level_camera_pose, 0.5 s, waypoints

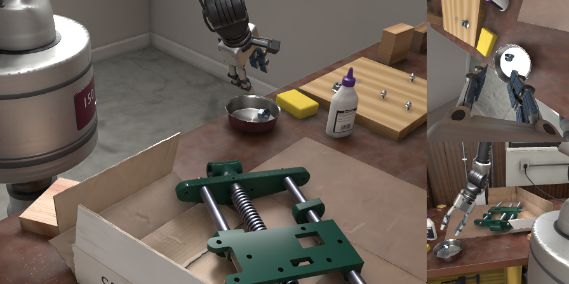R 115 564 1188, 30 81 51, -53 58 -62, 54. Camera 718, 2 54 84, 100 -4 0
R529641547530581551447558438054

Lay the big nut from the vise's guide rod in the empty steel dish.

done
